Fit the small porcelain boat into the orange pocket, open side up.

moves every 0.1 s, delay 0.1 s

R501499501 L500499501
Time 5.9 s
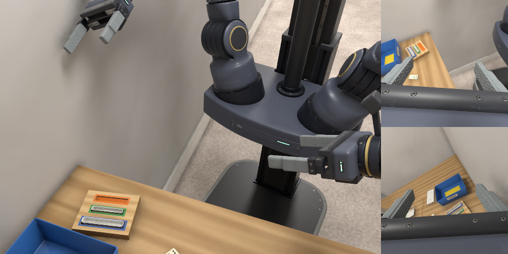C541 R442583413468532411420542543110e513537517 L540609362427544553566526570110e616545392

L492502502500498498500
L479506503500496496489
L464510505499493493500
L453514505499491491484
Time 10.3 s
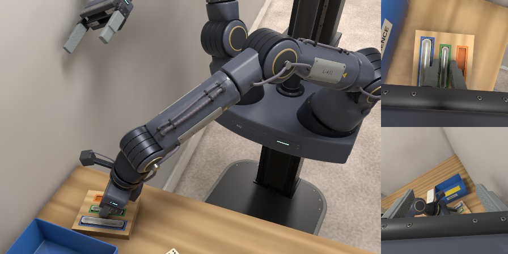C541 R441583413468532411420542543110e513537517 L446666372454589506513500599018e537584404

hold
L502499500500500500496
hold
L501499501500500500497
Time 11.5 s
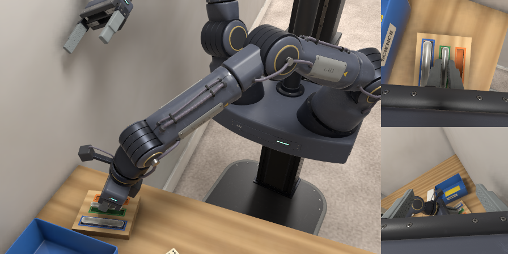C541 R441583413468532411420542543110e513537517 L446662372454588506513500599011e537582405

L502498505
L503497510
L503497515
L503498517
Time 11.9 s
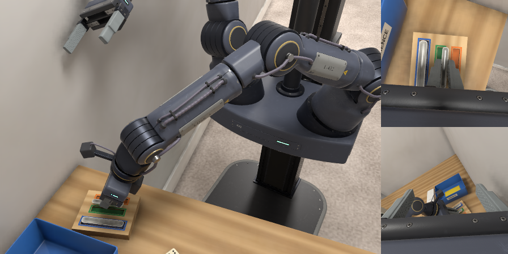C541 R441583413468532411420542543110e513537517 L447662375454588506513500599011e538580407

L503502514
L503504508
L502505504
L501504502
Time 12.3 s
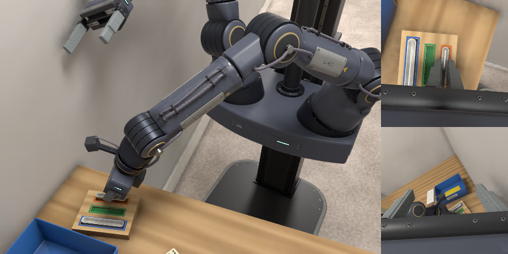C541 R441583413468532411420542543110e513537517 L448663379454588506513500599011e538578409

L501504501
L501503500
L501503500
L501503500
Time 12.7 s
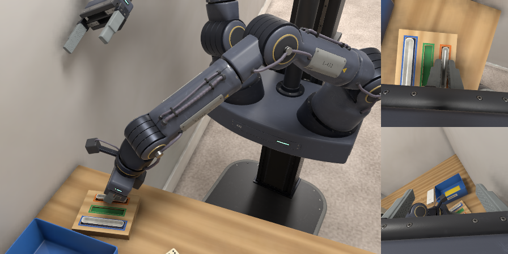C541 R441583413468532411420542543110e513537517 L447665379454588506513500599011e537579409

hold
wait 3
L502499501500500500512
hold
hold
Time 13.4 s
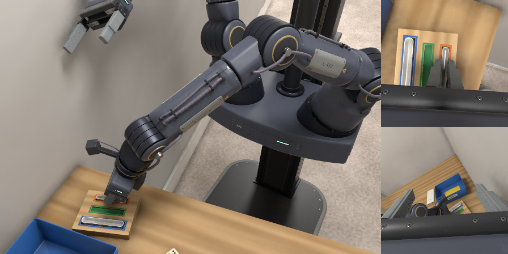C541 R441583413468532411420542543110e513537517 L448666379454588506513500599012e537579409

hold
L501496500
L501491500
L503482500500500500504
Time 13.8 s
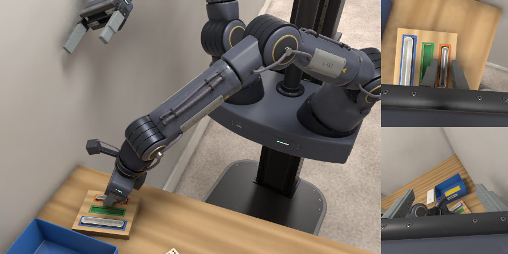C541 R441583413468532411420542543110e513537517 L448665379454588506513500599023e537578409

L506473499
L511466498500500501518
L517462498
L519463498
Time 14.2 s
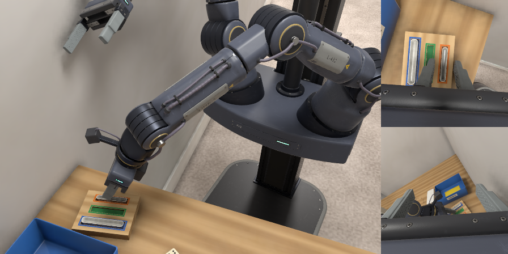C541 R441583413468532411420542543110e513537517 L451654379453588506513500599045e543569410

L517470499
L512482499
L506492499
hold
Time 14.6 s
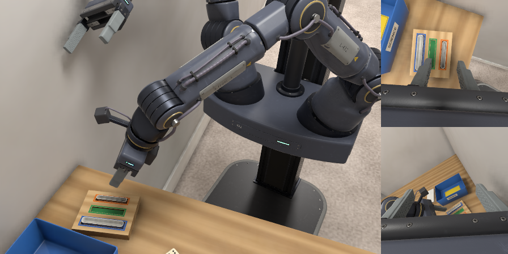C541 R441583413468532411420542543110e513537517 L456643378453588506513500599045e547563411

hold
hold
hold
hold
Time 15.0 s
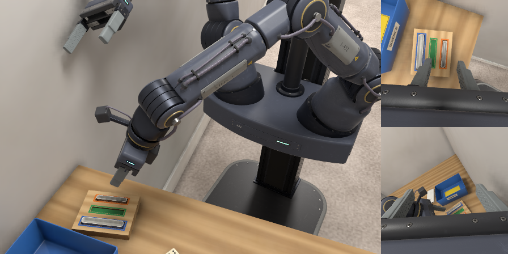C541 R441583413468532411420542543110e513537517 L456643378453588506513500599045e547563411

hold
hold
hold
hold
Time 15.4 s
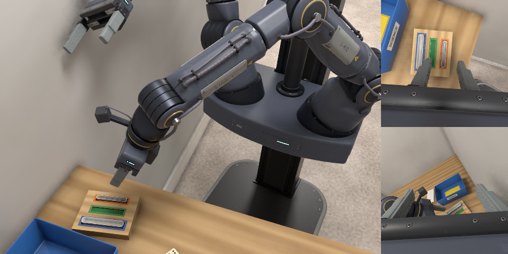C541 R441583413468532411420542543110e513537517 L456643378453588506513500599045e547563411

done
